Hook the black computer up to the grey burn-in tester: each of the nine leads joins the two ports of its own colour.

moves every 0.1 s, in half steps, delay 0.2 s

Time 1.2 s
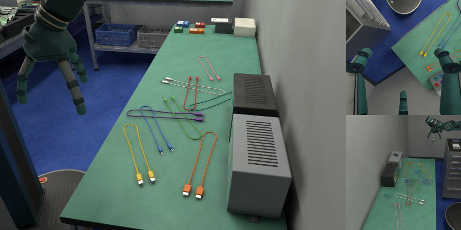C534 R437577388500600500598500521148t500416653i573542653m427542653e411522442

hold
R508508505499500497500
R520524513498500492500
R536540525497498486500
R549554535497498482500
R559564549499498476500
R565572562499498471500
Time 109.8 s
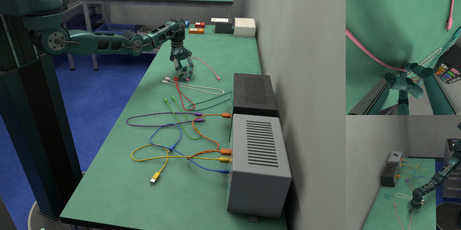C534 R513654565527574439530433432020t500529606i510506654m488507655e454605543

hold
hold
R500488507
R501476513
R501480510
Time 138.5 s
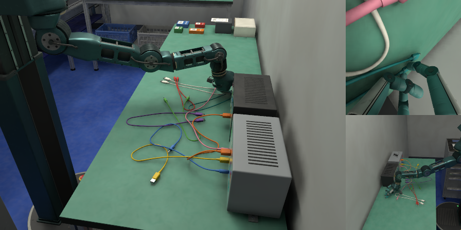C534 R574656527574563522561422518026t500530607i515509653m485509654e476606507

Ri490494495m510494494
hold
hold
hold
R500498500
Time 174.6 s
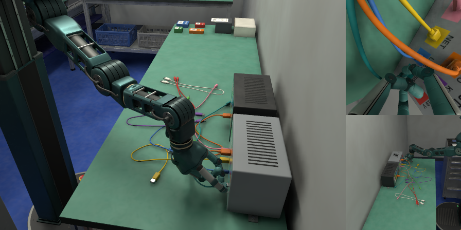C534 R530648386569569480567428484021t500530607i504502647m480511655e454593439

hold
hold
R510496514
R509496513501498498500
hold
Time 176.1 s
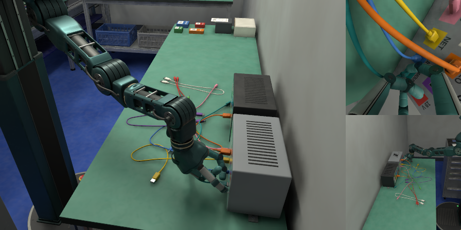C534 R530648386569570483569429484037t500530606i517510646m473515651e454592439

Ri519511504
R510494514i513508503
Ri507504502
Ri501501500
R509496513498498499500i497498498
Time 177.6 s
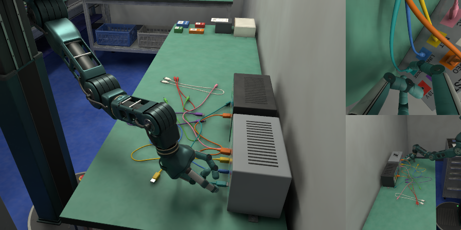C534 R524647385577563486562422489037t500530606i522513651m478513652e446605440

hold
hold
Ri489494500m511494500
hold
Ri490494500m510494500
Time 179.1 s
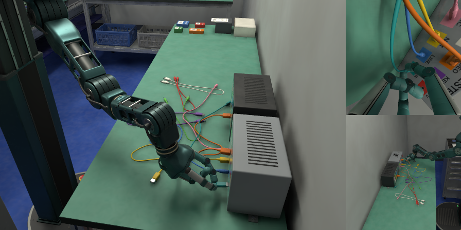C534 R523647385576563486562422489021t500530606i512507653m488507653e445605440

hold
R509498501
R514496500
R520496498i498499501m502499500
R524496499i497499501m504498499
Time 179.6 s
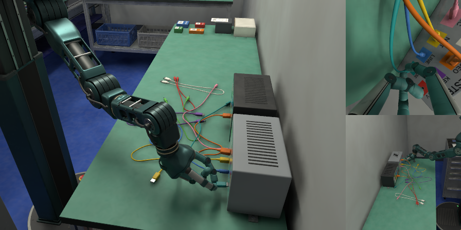C534 R524647385576563486562423488021t500530606i512507652m488507653e446604439

R529498502i496498502m505497500
R533500504i496498501m507496499
R533500504i495497500m509495498
R533498507499496497500i495497498m510494496
hold
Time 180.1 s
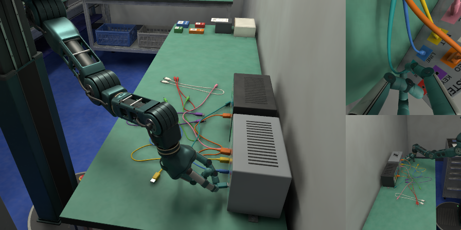C534 R524647384576564485562423487021t500530606i511506655m488507654e447601438

Ri498499496m501499498
Rt500500499i499499496m501499497
Ri496498495
R526500504i491495493
R517500503t500500501i486492493m501499502
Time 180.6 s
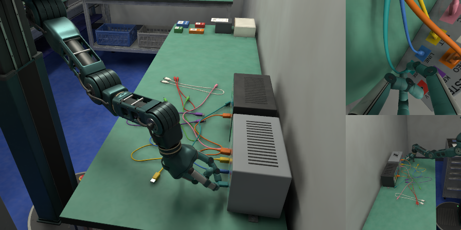C534 R525647385576563486562423488023t500530606i515509653m489506651e448600438

R507498504i485491494m503498502
R500498504
R497498505
R498500503
R499500502500500500500i499499500m502499498
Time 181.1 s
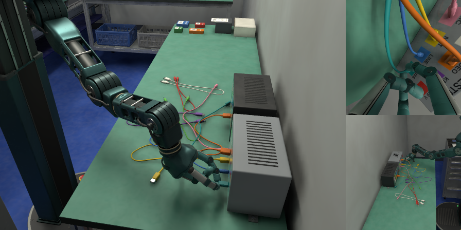C534 R525647386577563486562422489021t500530606i511507652m488507654e447603439

Ri498499501m504498497
Rm506497496
Rt500500499i497498500m507496496
Ri496498499m508495496
Ri504502500m499501498
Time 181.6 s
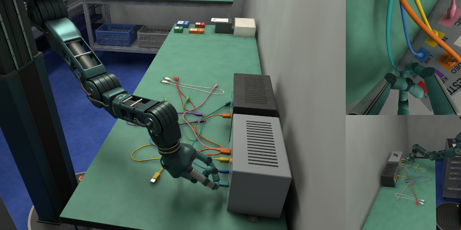C534 R524647386577563486562422489021t500530606i511507654m488507653e446604439

Rt500500501i508505500m495503498
Ri510506499m490506499
Ri510506500
R500500500i503502499m496502501
Ri499499500m501500501
hold
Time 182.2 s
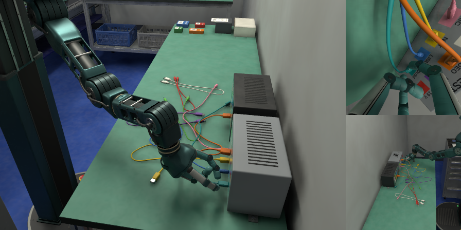C534 R525647386577563486562422489036t500530607i522512653m479512651e446604439

Ri498499500
hold
hold
R483496504
R466492505
R460492508
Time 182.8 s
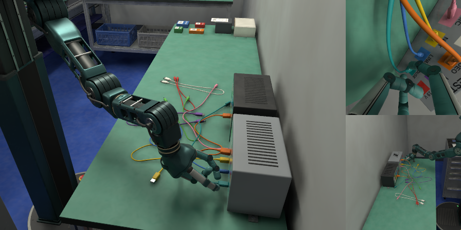C534 R525647386577563486562422489032t500530607i519511653m481511652e446604439

R462492507
R478496505
hold
hold
hold
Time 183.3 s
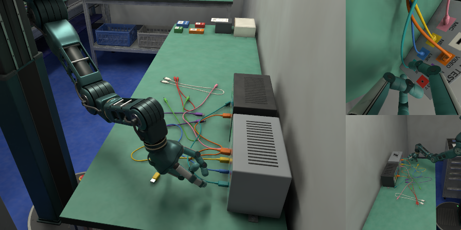C534 R516645387577563486562422489033t500530607i519511653m481511652e441611441

hold
R500494500
R500482500e500484500
R500468500e500468500
R500454500e500458500
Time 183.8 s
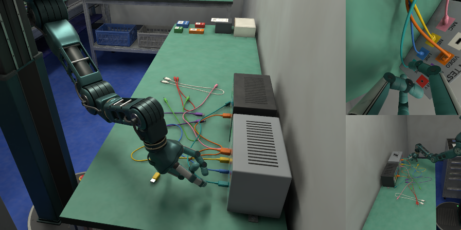C534 R516644387577563486562422488033t500530607i519511653m481511652e441611441

R500450500e501458498
R500456500e500460500
R500462500e499462502
R500464500e499462502
R500464500e499462502
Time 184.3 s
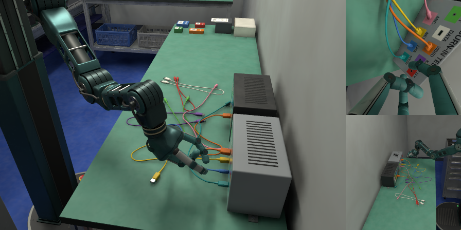C534 R516631387577563486562422489032t500530607i519511653m481511652e441599441

R500470500e499464502
R500484500e498474503
hold
hold
hold
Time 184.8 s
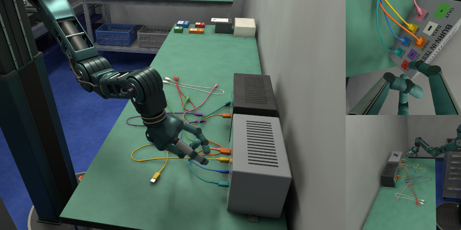C534 R516625387577563486562422489032t500530607i519511653m481511652e441591441

R500498500
R499498502
R501498517
R502500539500498500500
R503500563497494498500
R505500581494488494500
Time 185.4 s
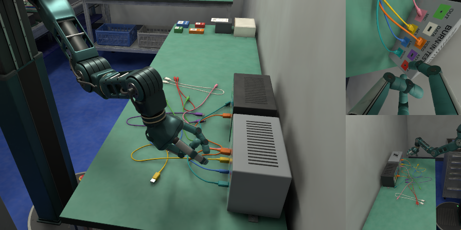C534 R516625390577563486562422488033t500530607i519511653m481511652e440594444

R504502599492484490500
R505502612491480487500
R505504619491478487500
R505504619493476489500
R505508619497476493500
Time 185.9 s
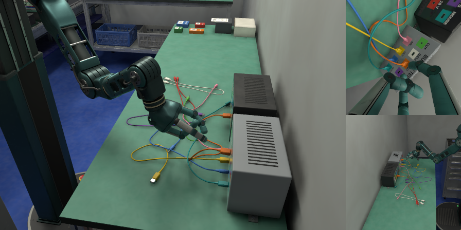C534 R517625412582557492557418500033t500530607i519511653m481511652e436606457

R505514616498476496500
R506522615500476500500
R507528613501478503500
R507542609503480507500
R507554601504482512500
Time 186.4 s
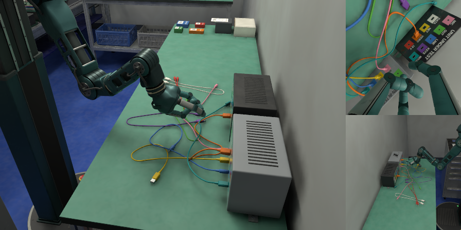C534 R519629449584553510551416516032t500530607i519511653m481511652e429617475

R505560581504488517500
R503558559504494519500
R501550536504498517500
R501538517503498511500
R500524504
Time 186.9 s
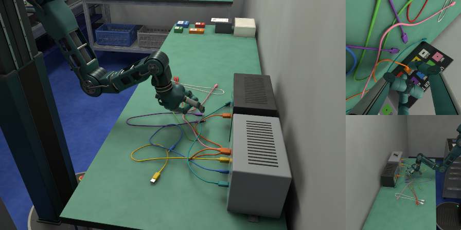C534 R520644472575563521560422520032t500530607i519511653m481511652e429618482

R500508500502500501500
hold
R500498500
hold
hold
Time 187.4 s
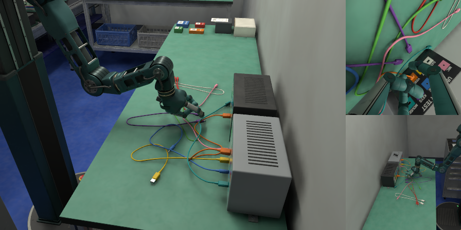C534 R520648473572565522563424519033t500530607i519511653m481511652e429618482

R502514501
R502528501499500502500
R500532500
R500528500
R500524500
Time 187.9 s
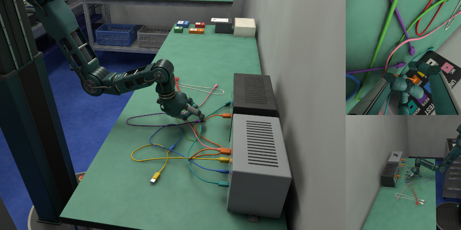C534 R520653473572566522563425519033t500530607i519511653m481511652e429618483

R498518499
R498510499
hold
hold
hold
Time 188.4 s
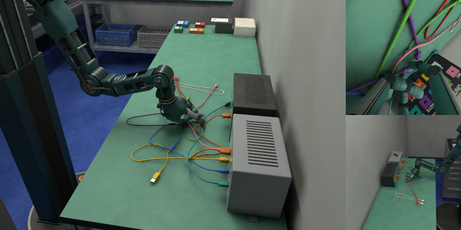C534 R520656473572566522563425519033t500530606i519511653m480511652e428618483

R500504500
hold
hold
hold
hold
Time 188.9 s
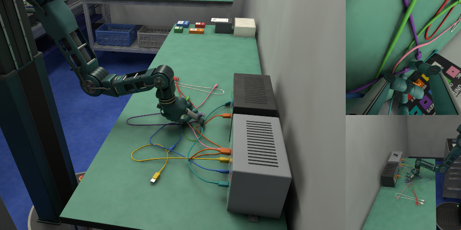C534 R520656473572566522563425520033t500530606i519511653m480511652e428618483

R500506500
hold
Ri499500499
hold
R500506500i499499498
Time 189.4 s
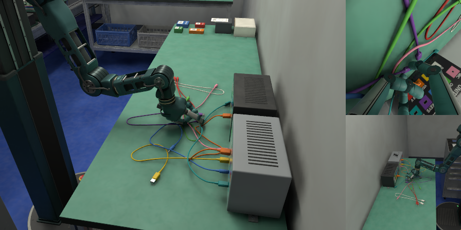C534 R520657473572566522563425520033t500530606i519511653m480511652e428618483

Ri499500499
Ri500500501
Ri500500501
R500508500
hold
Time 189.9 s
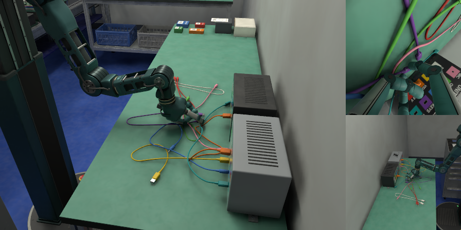C534 R520657473572566522563425520033t500530606i519511652m480511652e428618483

hold
hold
R500506500
Ri501500500
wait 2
R500504500
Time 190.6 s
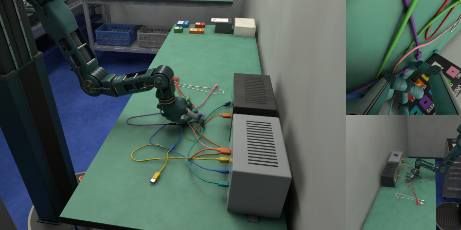C534 R520657473572566522563425520033t500530606i519511652m480511652e428618483

R500502500
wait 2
Ri499500500
R500502500
R500500500
hold
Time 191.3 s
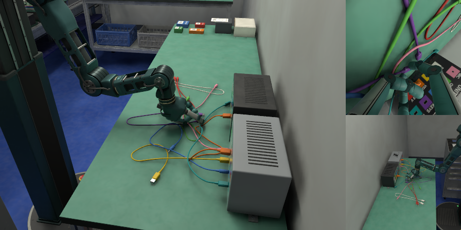C534 R520656473572566522563425520033t500530606i519511652m480511652e428618483

hold
R501500498500478500500
R501500498500460500500
R501502498500470500500
hold
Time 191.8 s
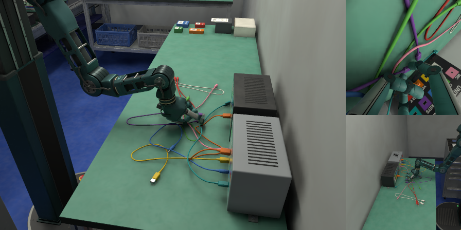C534 R520656473569566529560425526033t500530606i519511652m481511652e430617481

hold
hold
Ri495497500m505497500
hold
Rm505497500
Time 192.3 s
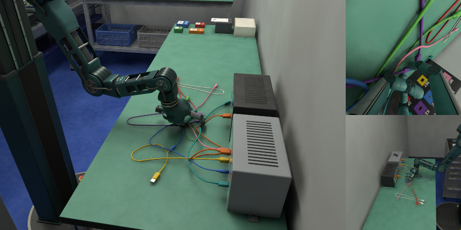C534 R520656473566566535558425532032t500530606i519511652m481511652e431617480

R502502501502498501500i496498500
Ri495497499
Ri495497498
Ri495497498m505497499
Ri495497497m507496498
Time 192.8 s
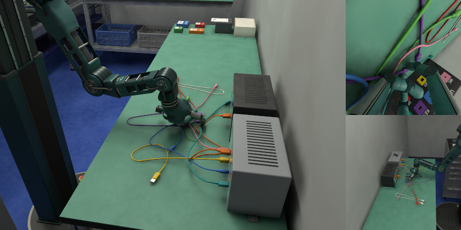C534 R520656473566566536558425532027t500530607i514508653m483510653e431616480

Ri495497497m509495497
Ri496498496m511494495
Rm513493495
Ri498499497m514492493
Ri498499499m515491492
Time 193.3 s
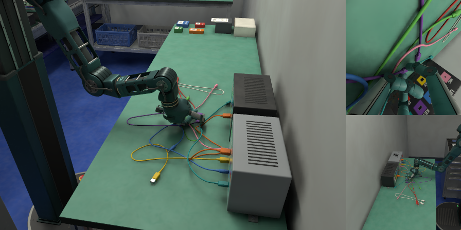C534 R520656473566566536558425532025t500530607i513508652m484509653e431616480

R498508503i498499500m515491491
R497510505i497498502m515491491
R495512504
hold
hold
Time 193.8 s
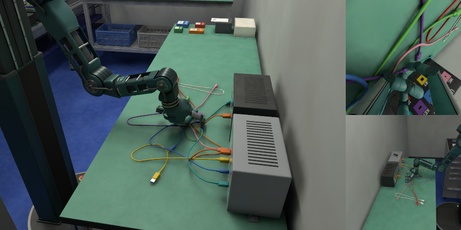C534 R521656472567565536557424532026t500530606i515509652m486508653e431616480

Ri499499497m500500499
Ri498499496m501500499
Ri499499496
Ri497498496m504498499
Ri497498498m506497499
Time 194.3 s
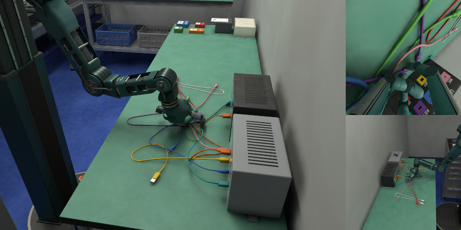C534 R520656473567565536557424532027t500530606i514508652m484509653e431617480

Ri497498501m508495498
Ri496498503m510494498
Ri494497502m512493497
Ri495497502m513492496
Ri496498500m514492493
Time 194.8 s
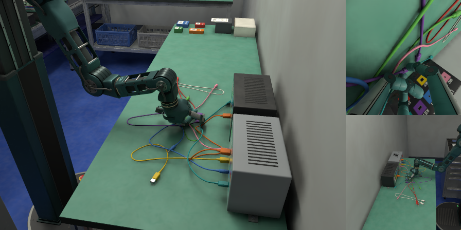C534 R520656473567565536557424532025t500530607i513508653m485509654e431617480

Ri501500498m501499497
Ri504502498m501499496
Ri507504498
Ri505503497m504498495
Ri503502498m506496496
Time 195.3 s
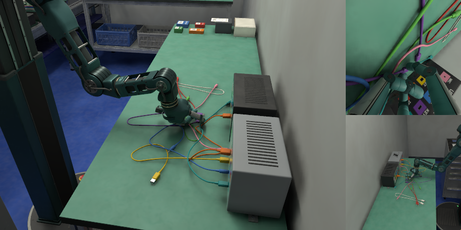C534 R520656473567565536557424532027t500530607i514508652m484509653e431617480

Ri498499500m504497499
Ri496498502m504498501
Ri490494501m512493499
Ri487493498m514492497
Ri486492496m515491495
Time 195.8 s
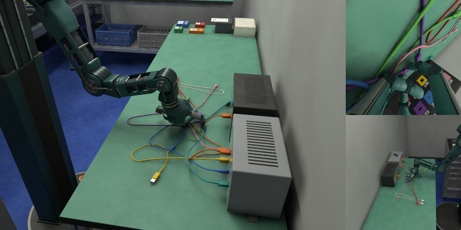C534 R520656473567565536557424532029t500530606i516509652m483510652e431616480

Ri483490493m518490492
hold
hold
hold
hold
hold
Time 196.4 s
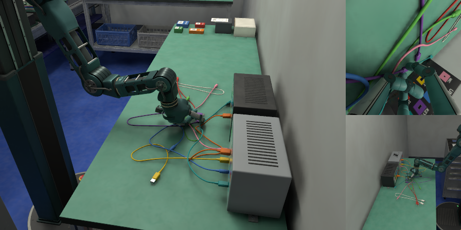C534 R520656473567565536557424532024t500530606i513507654m485508655e431617480

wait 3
Ri492495496m509495496
Ri506504500m497502500
Ri509505500m495503500
Ri511506500m494503500
Ri506503501m496502501
Ri498499501m499500502
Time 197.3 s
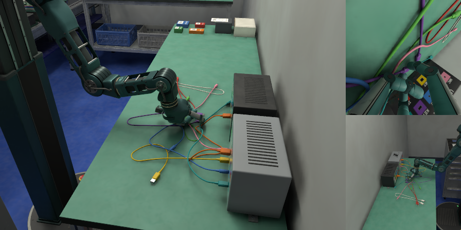C534 R520656473567565536557424532032t500530606i520512654m483510653e431617480

Ri495497500m501500501
hold
Ri497498499
hold
Ri497499499
R502510501i497498499
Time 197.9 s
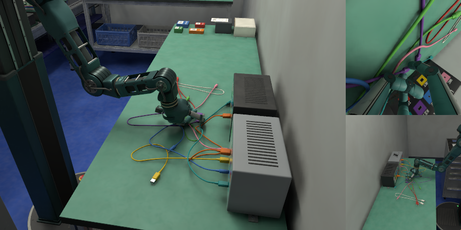C534 R520656473567565536557424532030t500530606i518510655m483510654e431617480

R502506501i496498499
R502488501i495497499
R501466506500504500500
R502444515499520497500i501501500
R498440529500538496500i504502500m499501499
R497456543503556495500i505503499
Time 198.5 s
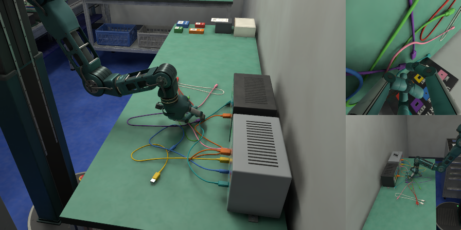C534 R520649474569565531559424528026t500530607i513508654m483510654e431617481

R497480550503568495500
R498502544503564499500m499501499
R501514536503552502500
R502526520502530504500
R500532507501510506500
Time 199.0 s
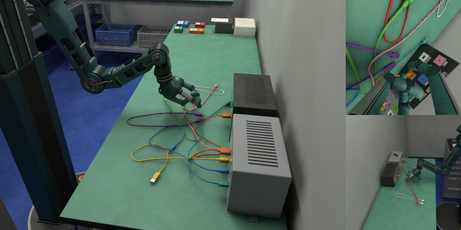C534 R520645485577564491563423493031t500530607i518510653m482510652e426620491

R500522500501500506500
Ri501500500
hold
hold
R500510500499500497500
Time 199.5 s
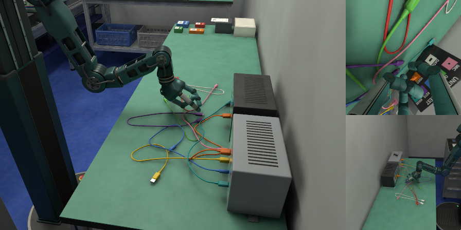C534 R520649486574566489565425490032t500530607i518511653m481511652e426620492

R498520499
R497526501
R498526499
R500524500
R500516500
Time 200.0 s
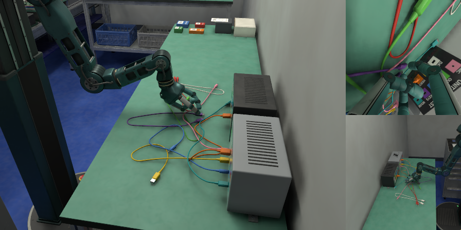C534 R520654486575565489565424490032t500530607i519511653m481511652e424620492

R500508500
hold
hold
hold
R500504500
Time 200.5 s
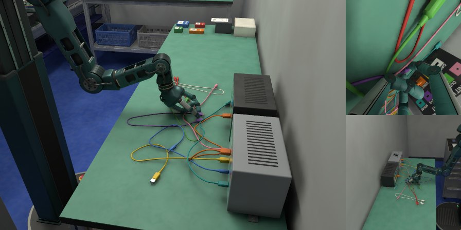C534 R520656486575565489565424490032t500530606i519511653m481511652e424620492

R500506500
hold
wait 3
R502506501
hold
hold
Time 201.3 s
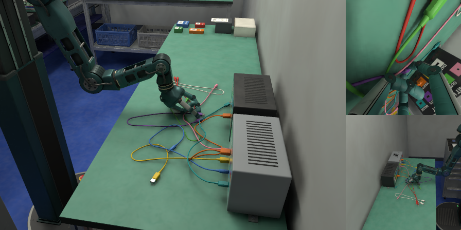C534 R520657486575566489565424490033t500531605i519511653m481511652e424620492

hold
R500504500m499500501
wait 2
R502502501
Rm501499499
hold
R500502500
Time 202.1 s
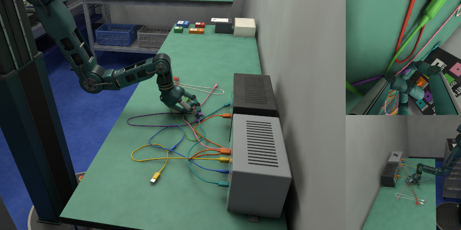C534 R520656486575566489565425490033t500531606i519511653m481511653e424620492

hold
Rm499500500
hold
R501502498500494500500
R501502498500488500500
hold
R499504497498496499500
hold
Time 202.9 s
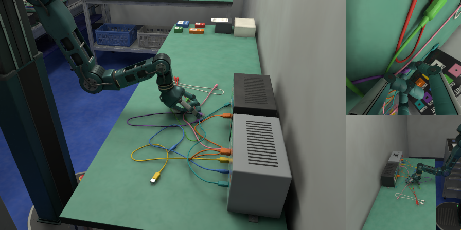C534 R520656486575566492565425493033t500530606i519511653m481511652e424620492

hold
Ri495497500m505497500
hold
hold
Ri495497499
